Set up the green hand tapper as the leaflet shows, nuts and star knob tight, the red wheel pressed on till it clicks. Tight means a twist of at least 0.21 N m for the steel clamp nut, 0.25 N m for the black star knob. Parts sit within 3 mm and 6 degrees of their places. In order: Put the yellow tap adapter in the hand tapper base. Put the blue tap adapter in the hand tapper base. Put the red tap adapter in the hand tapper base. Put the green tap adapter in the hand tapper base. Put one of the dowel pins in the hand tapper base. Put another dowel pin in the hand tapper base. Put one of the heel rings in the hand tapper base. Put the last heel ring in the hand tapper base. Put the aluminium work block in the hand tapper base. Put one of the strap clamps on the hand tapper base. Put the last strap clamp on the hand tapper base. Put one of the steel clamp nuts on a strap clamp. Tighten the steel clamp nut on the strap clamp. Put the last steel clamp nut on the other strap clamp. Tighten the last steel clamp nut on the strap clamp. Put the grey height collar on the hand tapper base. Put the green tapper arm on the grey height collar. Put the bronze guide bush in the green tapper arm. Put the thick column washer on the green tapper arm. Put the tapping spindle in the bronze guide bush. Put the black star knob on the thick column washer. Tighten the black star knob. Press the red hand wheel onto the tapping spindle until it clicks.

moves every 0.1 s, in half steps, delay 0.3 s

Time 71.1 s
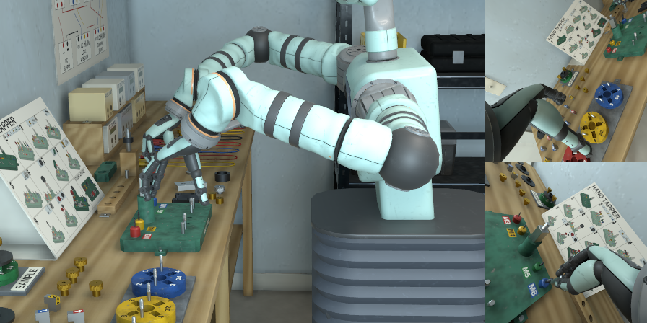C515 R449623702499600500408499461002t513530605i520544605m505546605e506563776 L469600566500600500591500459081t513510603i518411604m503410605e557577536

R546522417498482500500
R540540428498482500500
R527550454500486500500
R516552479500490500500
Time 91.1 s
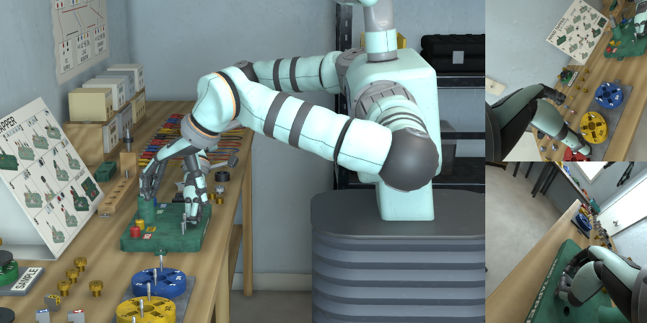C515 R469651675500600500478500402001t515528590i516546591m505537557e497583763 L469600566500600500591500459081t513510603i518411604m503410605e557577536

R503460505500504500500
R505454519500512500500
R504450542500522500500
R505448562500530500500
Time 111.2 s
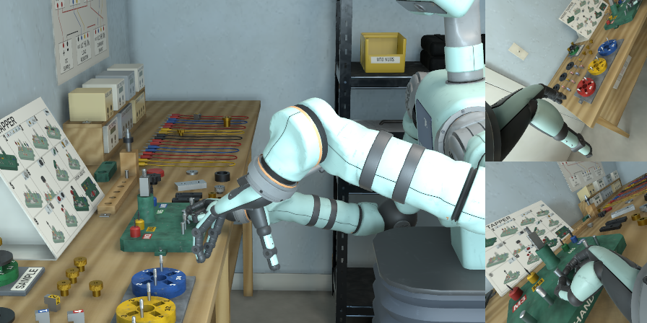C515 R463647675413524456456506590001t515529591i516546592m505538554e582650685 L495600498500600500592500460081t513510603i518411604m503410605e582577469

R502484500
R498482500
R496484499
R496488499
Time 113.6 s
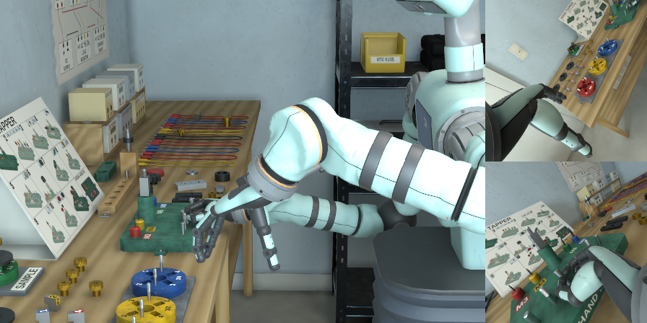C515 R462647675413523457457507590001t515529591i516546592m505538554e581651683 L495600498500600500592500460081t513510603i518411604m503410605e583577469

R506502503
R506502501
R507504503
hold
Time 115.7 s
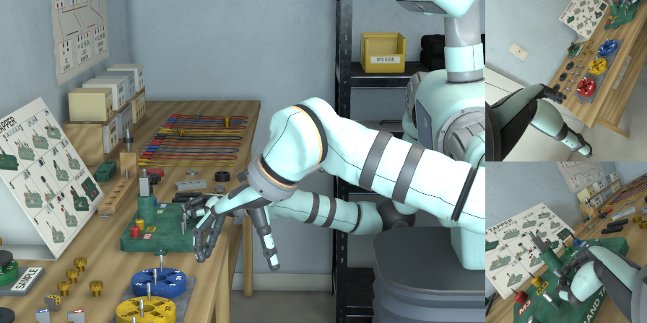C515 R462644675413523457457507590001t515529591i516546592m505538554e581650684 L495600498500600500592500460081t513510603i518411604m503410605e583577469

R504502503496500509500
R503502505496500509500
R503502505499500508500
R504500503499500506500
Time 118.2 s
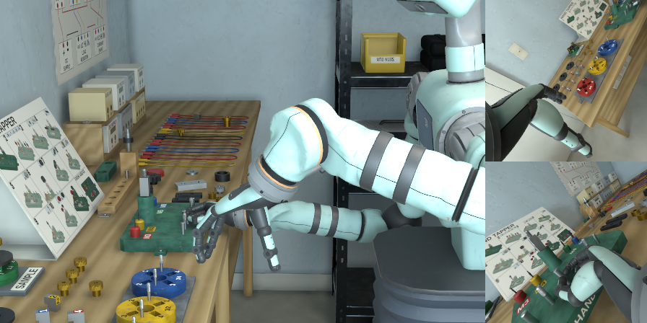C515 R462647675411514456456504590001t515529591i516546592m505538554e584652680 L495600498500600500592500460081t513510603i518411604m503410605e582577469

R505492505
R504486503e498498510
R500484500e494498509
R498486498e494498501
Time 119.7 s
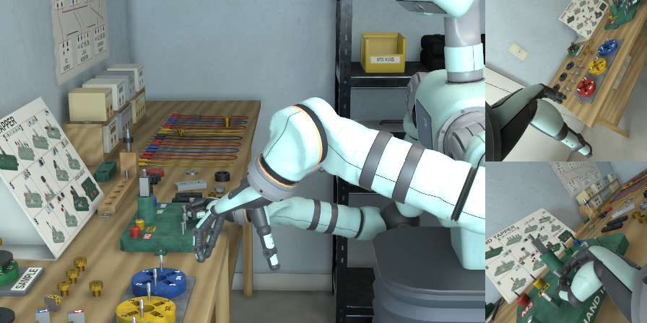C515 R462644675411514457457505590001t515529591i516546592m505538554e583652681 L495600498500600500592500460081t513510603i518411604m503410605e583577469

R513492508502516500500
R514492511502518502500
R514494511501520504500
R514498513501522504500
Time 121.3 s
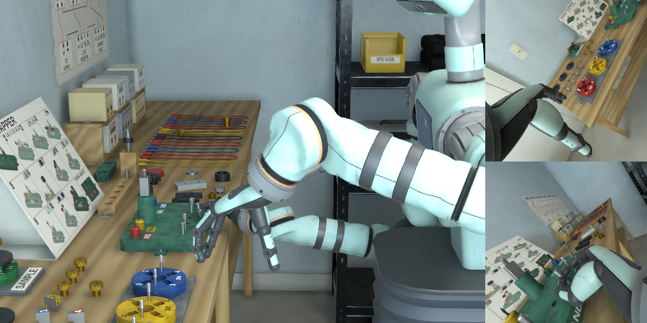C515 R469645683400505497497500600001t515529591i516546592m505538554e586654660 L495600498500600500592500460081t513510603i518411604m503410605e582577469

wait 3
R502500500e498502512
R502504500e499502518
R502504502e499500516
R502502502e497498514
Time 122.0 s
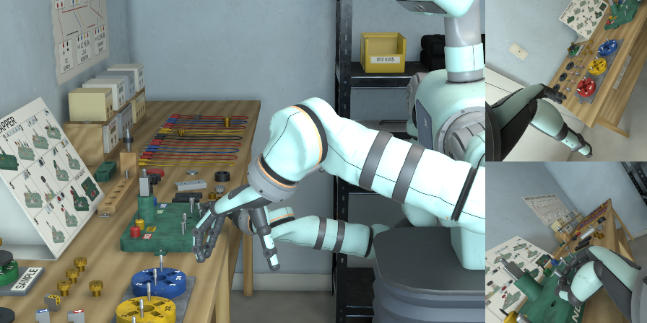C515 R470645683400505497497500600001t515529591i516546592m505538554e586654661 L495600498500600500592500460081t513510603i518411604m503410605e582577469

Re499500508
R502500502
R502500502
R504500503
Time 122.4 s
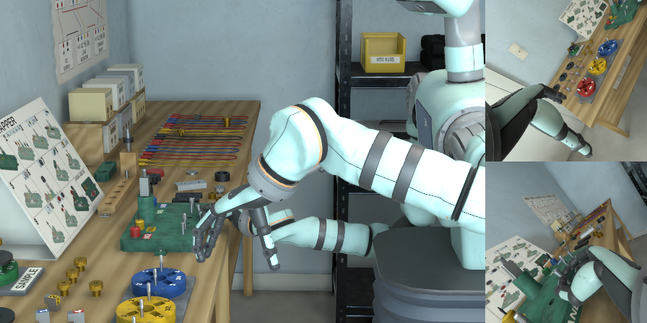C515 R470646683400505497497500600001t515529591i516546592m505538554e586654664 L495600498500600500592500460081t513510603i518411604m503410605e582577469

hold
R504500503
hold
hold
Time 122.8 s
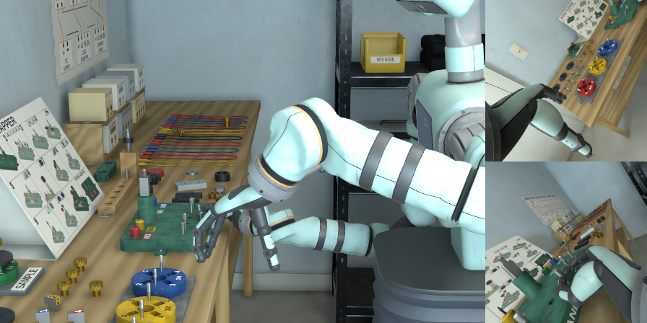C515 R470646683400505497497500600001t515529591i516546592m505538554e586654664 L495600498500600500592500460081t513510603i518411604m503410605e582577469

hold
hold
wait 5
R502498502
hold
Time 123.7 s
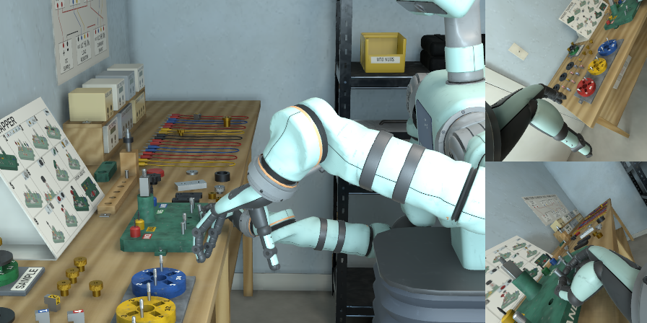C515 R470646683400505497497500600001t515529591i516546592m505538554e586654664 L495600498500600500592500460081t513510603i518411604m503410605e582577469

hold
Rt500502499i500498499
Rt499500500i500499500
Rt500499500i500501500
Rt500498500i500502500
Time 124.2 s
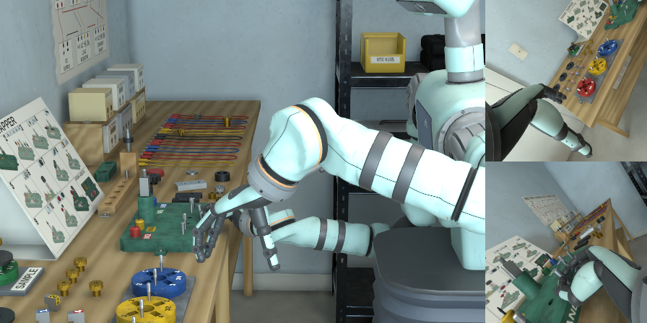C515 R470646683400505497497500600001t515529591i516546592m505538554e586654664 L495600498500600500592500460081t513510603i518411604m503410605e582577469

Rt500497500i500503500
Rt500496500i500504500
Rt500492500i499510499m500499503
Rt499493500i498510500m500499504
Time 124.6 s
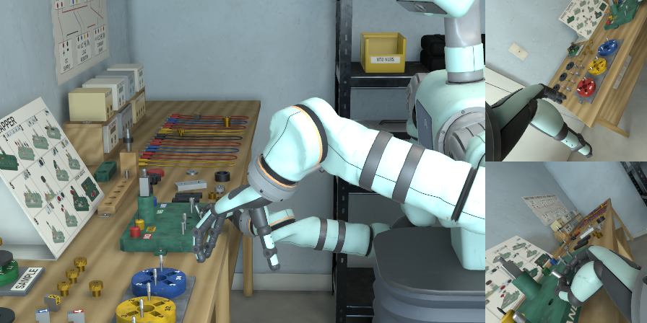C515 R470646683400505497497500600003t515527591i516548592m505538554e586654664 L495600498500600500592500460081t513510603i518411604m503410605e582577469

Rt499496500m500500504
Ri499503500m500500504
Rm500500505
Rm500500506
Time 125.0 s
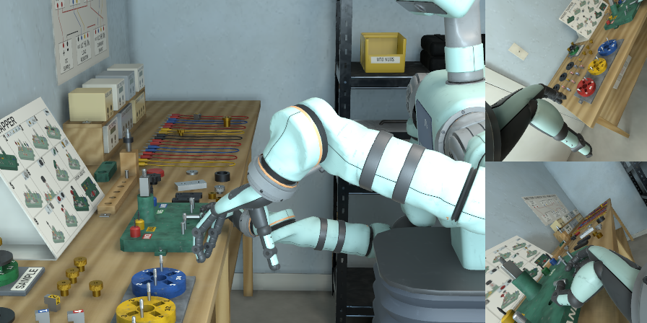C515 R470646683400505497497500600015t514520591i514558592m505536557e586654664 L495600498500600500592500460081t513510603i518411604m503410605e582577469

Rm500501506
Rm500501506
hold
R502492502
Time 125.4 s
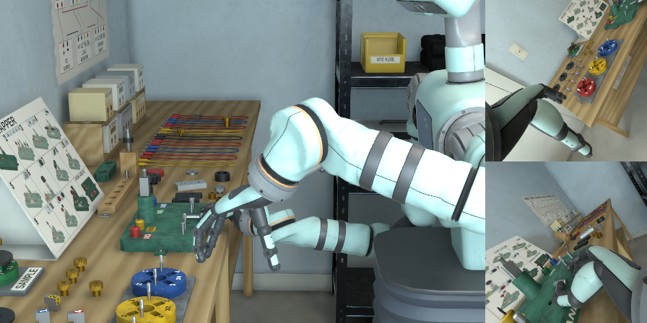C515 R470646683400505498498500600014t514520591i514558592m505536563e586654664 L495600498500600500592500460081t513510603i518411604m503410605e582577469

R502480502m500501502
R502464502m500500499
R502448500
R502430500m500499497e484498501
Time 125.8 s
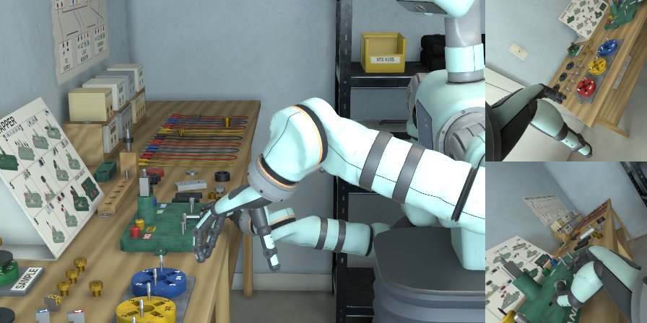C515 R470645683400505497497500600015t514520591i514559592m505537567e586654664 L495600498500600500591500460081t513510603i518411604m503410605e582577469

R502412502e477496504
R502402502e467494500
R502396502m500500497e458492496
R504398503e451490511
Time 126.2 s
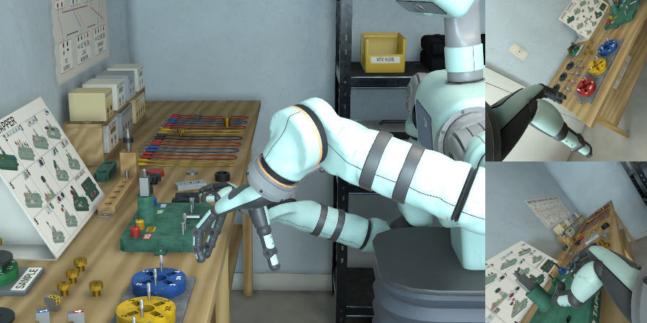C515 R470630683400505497497500600015t514520591i514559592m505536565e583653663 L495600498500600500592500460081t513510603i518411604m503410605e582577469

R504404503e449486525
R502416502e449484531
R502432502e456484530
R504450503e467486524
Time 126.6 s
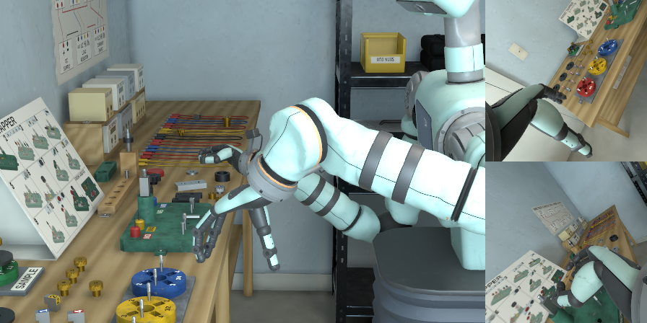C515 R470608683400506497497500600015t514520591i514559592m505536562e573651666 L495600498500600500592500460081t513510603i518411604m503410605e582577469

R504466501e478490518
R502480500e486494512
R502492502
hold
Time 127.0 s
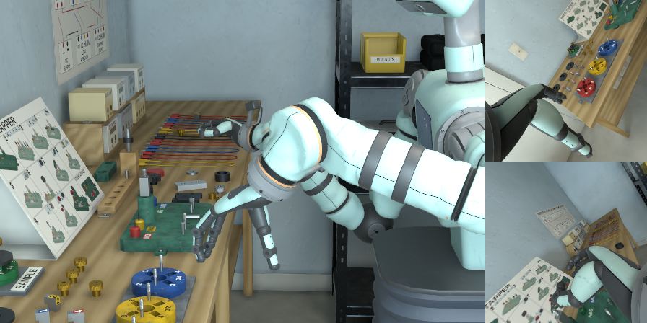C515 R470597683400505497497500600015t514520591i514559592m505536562e565648671 L495600498500600500591500460081t513510603i518411604m503410605e583577469

hold
R500494498
R493480480504490503500
R480458445511476504500e473484525
R471434407517460505500e451468544
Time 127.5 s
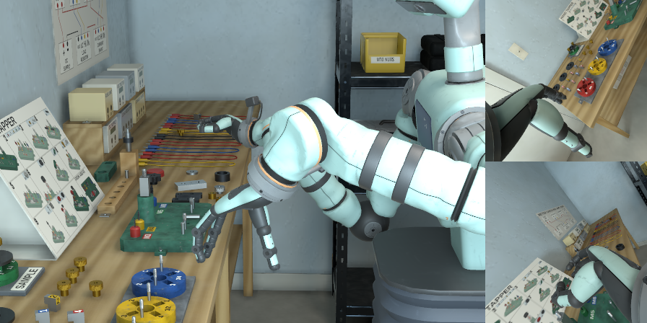C515 R470596683400505497497500600015t514520591i514559592m505536562e564648671 L495600498500600500592500460081t513510603i518411604m503410605e583577469

R474416369528444503500e435452555
R486410335542432502500e423432565
R506422316555424500500e417410574
R531450312568422494500e418386582
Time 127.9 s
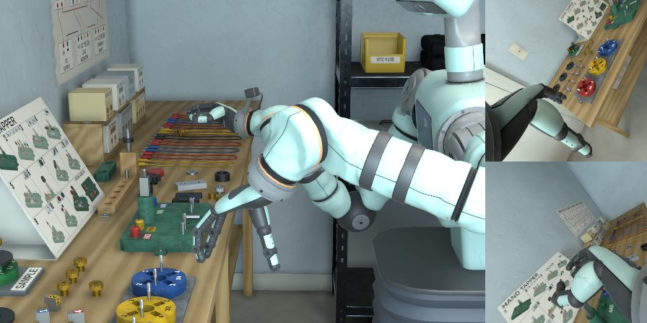C515 R465582661405504470469486594015t514520591i514559592m505536562e553641679 L495600498500600500592500460081t513510603i518411604m503410605e583577469

R553486333581424489500e423362585
R566524374591432482500e440342584
R566554427596442477500e463328581
R561568487595456471500e488322575
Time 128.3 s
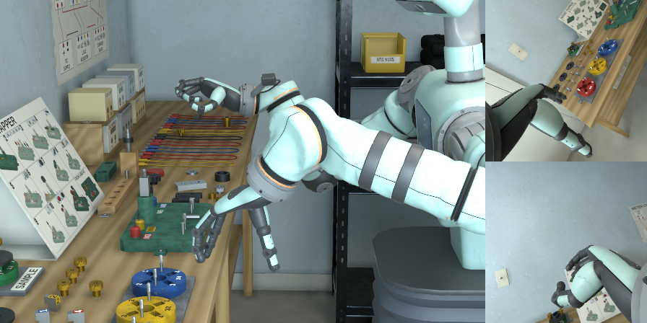C515 R471573620434534433427450547015t514520591i514559592m505536562e535617694 L495600498500600500592500460081t513510603i518411604m503410605e583577469

R556566539588470465500e512328569
R551554577576482461500e532342557
R547536596562492461500e550362550
R547520598548498462500e556384537
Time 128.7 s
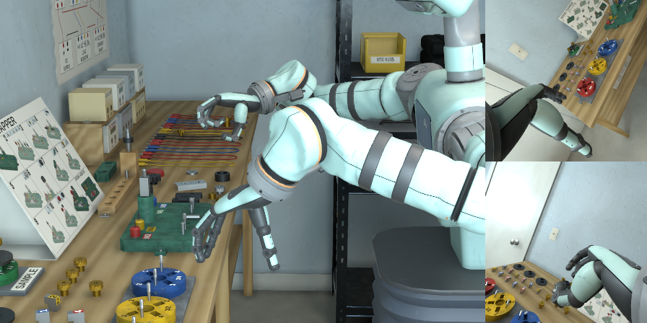C515 R485589615465584459412455484015t514520591i514559592m505536562e531581709 L495600498500600500591500460081t513510603i518411604m503410605e583577469

R547508588535502466500e556412527
R542498571524504472500e547438519
R531494551514504478500e536458513
R519496530506504487500
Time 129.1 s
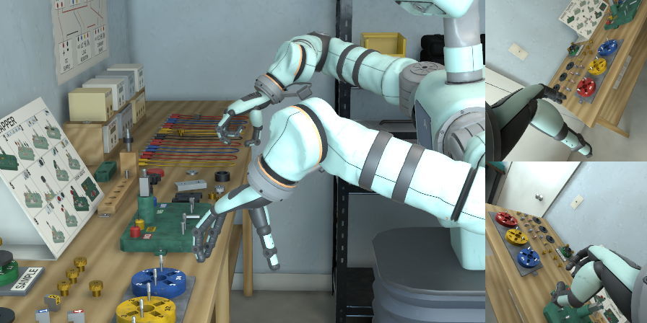C515 R495596636490599493405488470015t514520591i514559592m505536562e543556719 L495600498500600500591500460081t513510603i518411604m503410605e583578469

R510498512503502494500
hold
hold
hold
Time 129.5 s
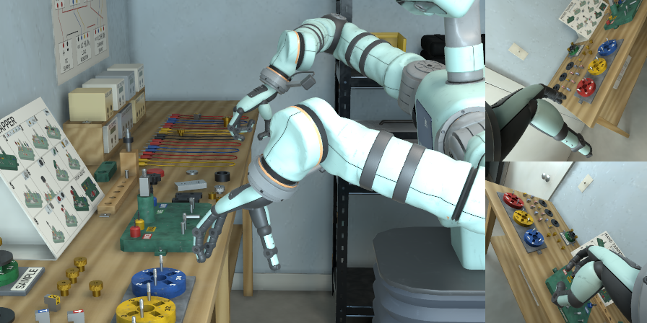C515 R500596643499600500404499472015t514520591i514559592m505536562e548551721 L495600498500600500592500460081t513510603i518411604m503410605e583577469

hold
B503496500
B508487500
B513478500
B519469500
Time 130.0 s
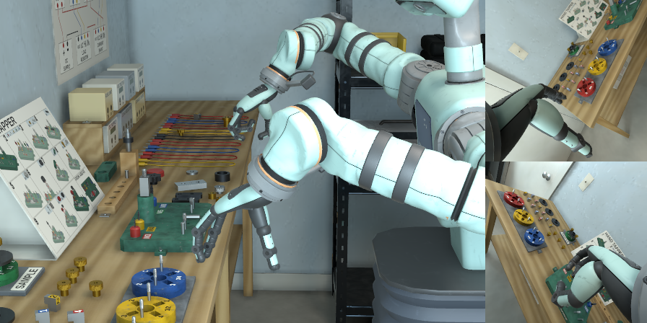C515 R500596643500600500404500472015t514520591i514559592m505536562e547551722 L495600498500600500591500460081t513510603i518411604m503410605e582577469

B524461500
B528455500
B531450500
B533447500
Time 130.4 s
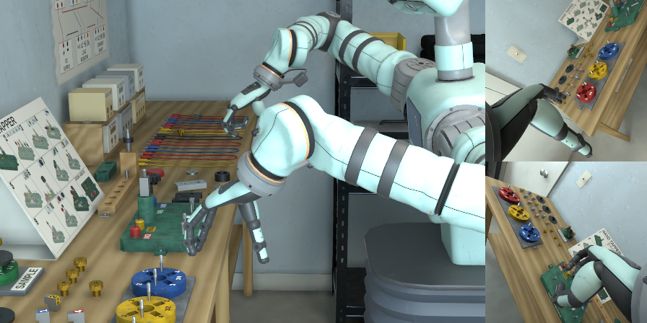C515 R494595655499600500404500472015t514520591i514559592m505536562e541551736 L489600510500600500591500460081t513510603i518411604m503410605e575577483

B534446500
B533446500
B532448500
B530452500
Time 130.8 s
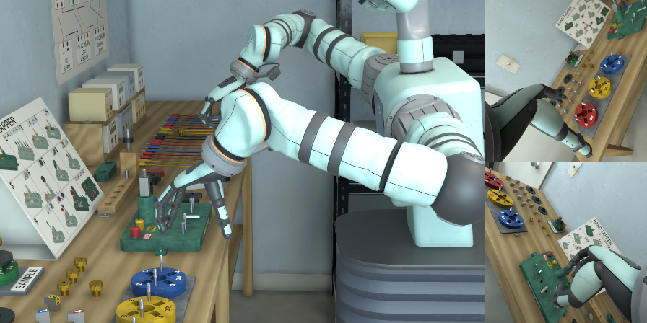C515 R481596679500600500404500472015t514520591i514559592m505536562e527551759 L476600534500600500591500460081t513510603i518411604m503410605e562577507

B526458500
B522464500
B517472500
B511482500
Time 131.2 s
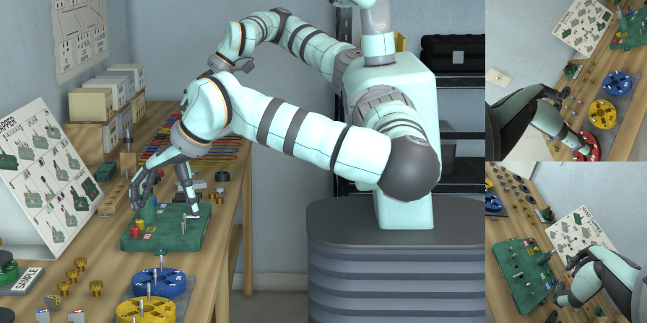C515 R469596703500600500404500472015t514520591i514559592m505536562e516550782 L463600558500600500592500460081t513510603i518411604m503410605e551578530

B506492500
hold
hold
hold
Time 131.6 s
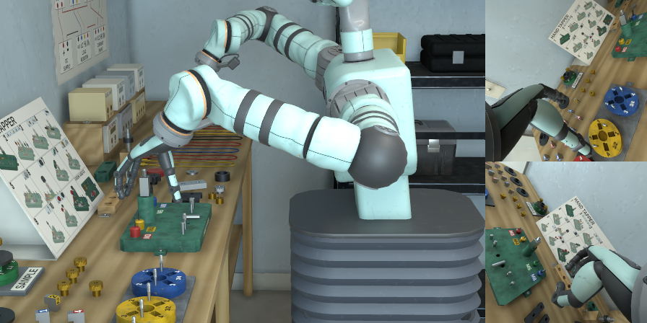C515 R463596715500600500404500472015t514520591i514559592m505536562e511550791 L457600569500600500592500460081t513510603i518411604m503410605e546578539

hold
hold
R502504502500494500500t500502500i500499500
R503510493500488500500t500503499i500497499
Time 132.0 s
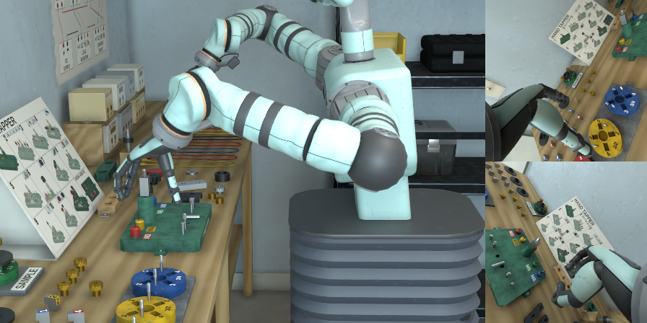C515 R463595713500600500404500472015t514520591i514559592m505536562e511551791 L458600567500600500592500460081t513510603i518411604m503410605e545577539

R503518482500480500500i500498500
R502526478500474500500i500498499
R502534476500468500500t501503499i501497499m500500498
R500538476498464502500t500499500i500499500m500501500
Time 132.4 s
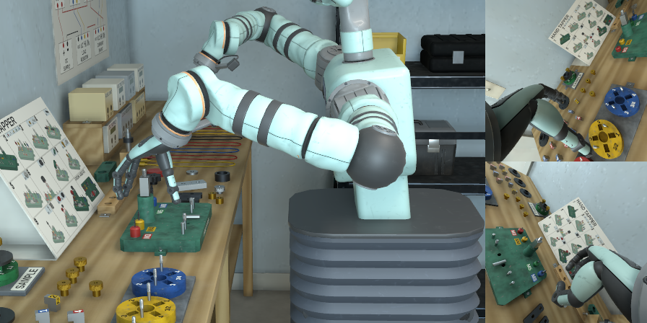C515 R463598712500600500406500466012t514522591i514557591m505536562e509553791 L457600568500600500592500460081t513510603i518411604m503410605e545577539

R501540474498462502500t500501500i500498500m500500499
R503538474500462500500t500499501i499501501m500500501
R503538472500462500500i500501501m500500501
R501538472500464500500
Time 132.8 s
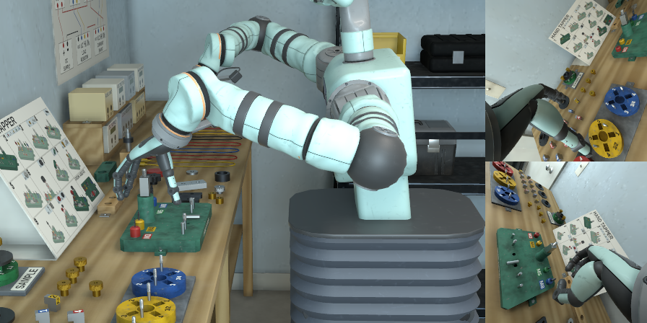C515 R463606706500600500418500443010t514524590i515555591m505537561e506561790 L458600568500600500592500460081t513510603i518411604m503410605e546577539

R501540472500464500500
R503540472498462502500
R503540474498462502500
R501538474500464500500
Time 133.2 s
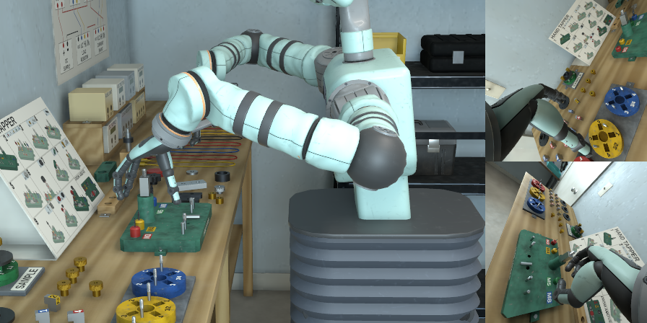C515 R463615699500600501438501422010t514523591i515556592m505537562e501569787 L458600568500600500592500460081t513510603i518411604m503410605e546577539

R501538472500464500500
R503540472500462500500
R503538474500464500500
R502534476498466502500
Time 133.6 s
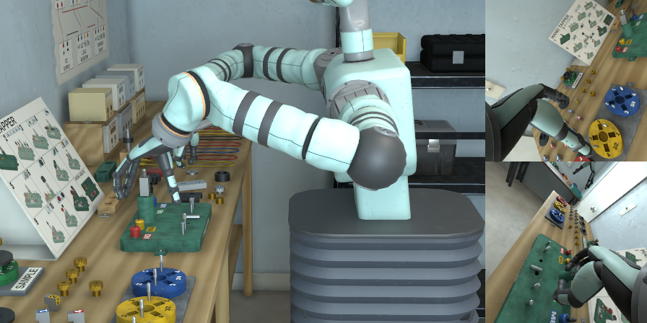C515 R463625693500600500463500407011t514523591i515556592m505537562e496577782 L458600568500600500592500460081t513510603i518411604m503410605e546577539

R502528480498472502500
R503522486500478500500
R504518489500486500500
R502512490
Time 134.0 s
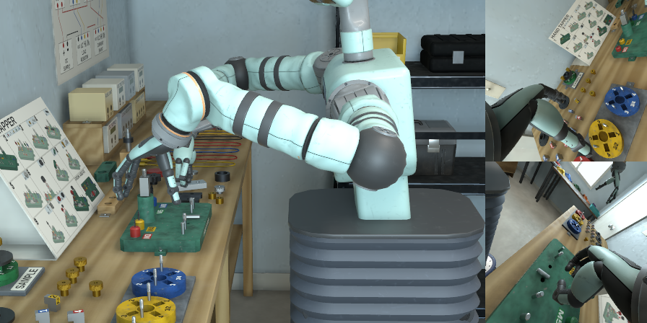C515 R463634686500600499489499401011t514523591i515556592m505537562e492585776 L457600568500600500592500460081t513510603i518411604m503410605e546577539

R501504496
hold
hold
hold
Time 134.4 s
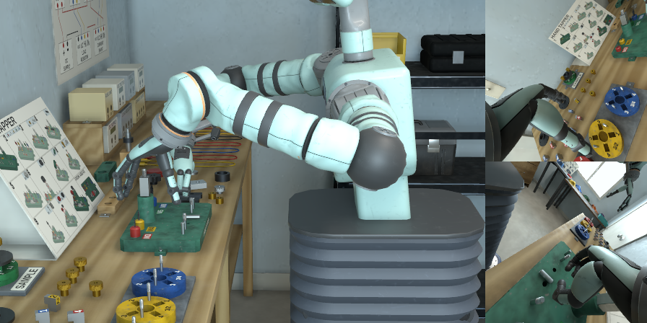C515 R463638684500600499498499400011t514523591i515556592m505537562e491588774 L458600568500600500592500460081t513510603i518411604m503410605e546577539

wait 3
R502510500
R502524498502500500500
R502536498
R502540498
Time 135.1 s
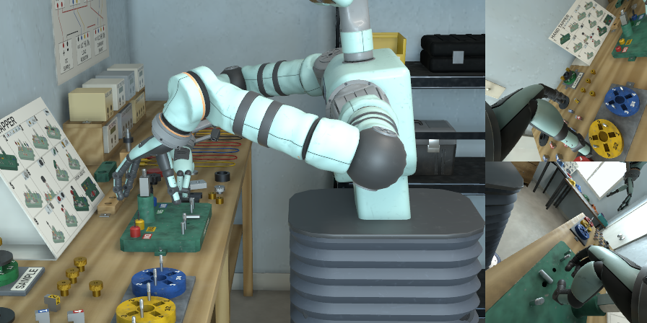C515 R463639684500600499497499400011t514523591i515556592m505537562e491589774 L458600568500600500592500460081t513510603i518411604m503410605e546577539

R502534498
R502524500
R502516502
R502512502
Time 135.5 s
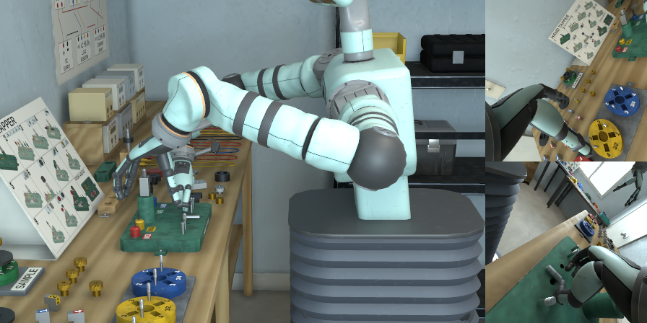C515 R463647683500600500498500400011t514523591i515556592m505537562e491594772 L457600568500600500592500460081t513510603i518411604m503410605e546577539

hold
hold
R504500503
R504502503
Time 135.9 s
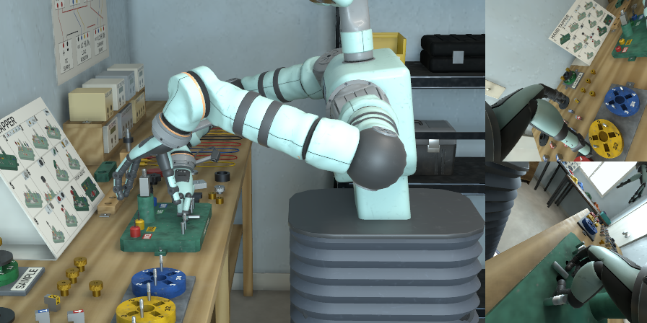C515 R463650683500600500497500400010t514523591i515556591m505537562e491596772 L458600568500600500592500460081t513510603i518411604m503410605e546577539

hold
hold
Ri499500501
hold
R502500502
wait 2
Rt500505500i500496501
hold
Ri500495500
Ri500495500
hold
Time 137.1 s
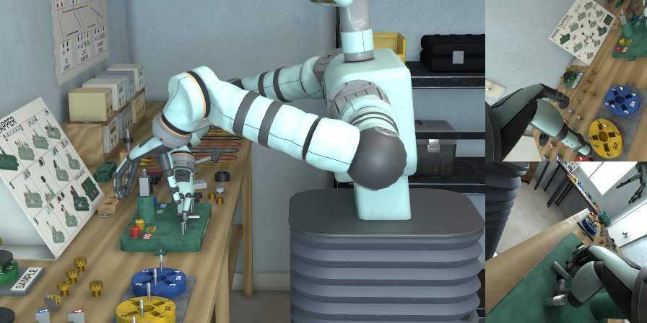C515 R463650683500600500497500400006t514526591i515553591m505537562e491596772 L458600568500600500592500460081t513510603i518411604m503410605e546577539

Rt500501500i500496501
Rt500502500i500496501
Rt500498500i500499500
Rt501501498i501498498m500500498
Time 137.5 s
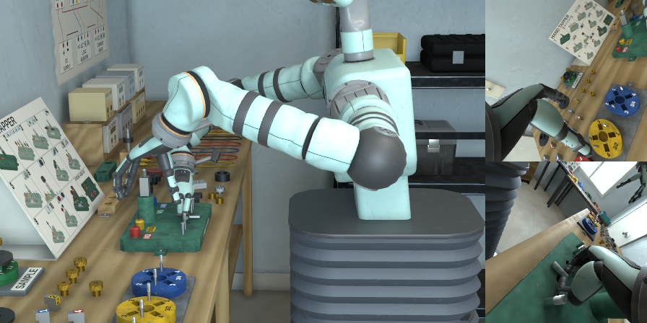C515 R463650683500600500497500400002t514528590i515549591m505537562e491596772 L458600568500600500592500460081t513510603i518411604m503410605e546577539

Rm500500497
Rt501504498i501496499
Ri500497500m500500497
Rm500500497
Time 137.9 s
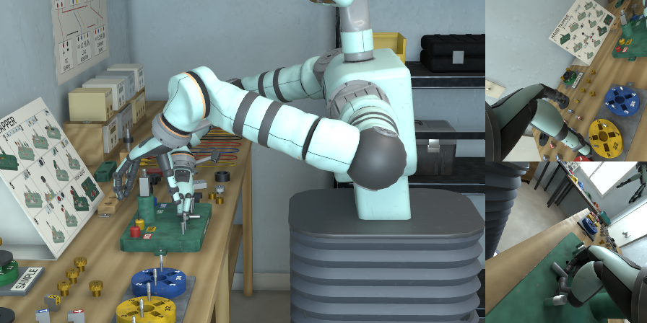C515 R463651683500600500497500400002t515528590i516547590m505537561e491596772 L458600568500600500592500460081t513510603i518411604m503410605e546577539

hold
Rm500500497
Rt500504499
Li501500500
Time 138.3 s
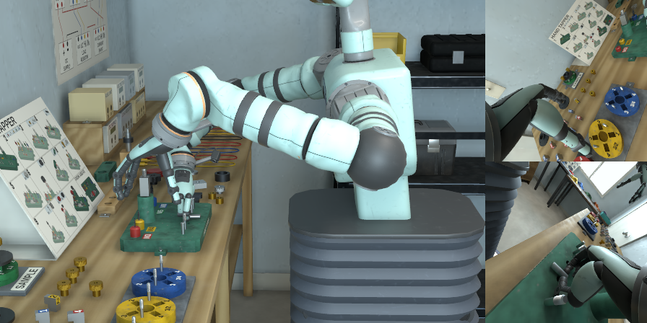C515 R463651683500600500497500400001t515528590i516546591m505537557e491596772 L458600568500600500592500460081t513510603i518411604m503410605e546577539

Lm501500500
Li502500500
Lm502500500
hold
